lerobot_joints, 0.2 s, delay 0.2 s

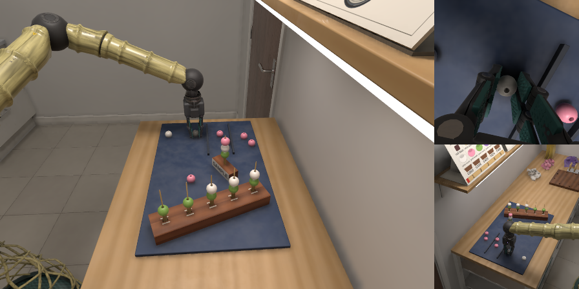R joints 109 -12 -63 95 72 -67 81, 717 -565 37, 0 -1 -100, 43 -90 0, 26. Torso joints 609. Base. Camera -141 -918 647, 77 23 -59, 29 -96 0
{"j1.pos": 108.6, "j2.pos": -12.4, "j3.pos": -63.3, "j4.pos": 94.6, "j5.pos": 72.0, "j6.pos": -66.9, "j7.pos": 80.5, "grip.pos": 23, "t1.pos": 609.1, "forward.pos": 0.0, "left.pos": 0.0, "turn_left.pos": 0.0}

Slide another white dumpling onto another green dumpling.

{"j1.pos": 111.6, "j2.pos": -12.5, "j3.pos": -65.1, "j4.pos": 98.6, "j5.pos": 70.5, "j6.pos": -68.0, "j7.pos": 77.2, "grip.pos": 18, "t1.pos": 610.6, "forward.pos": 0.0, "left.pos": 0.0, "turn_left.pos": 0.0}
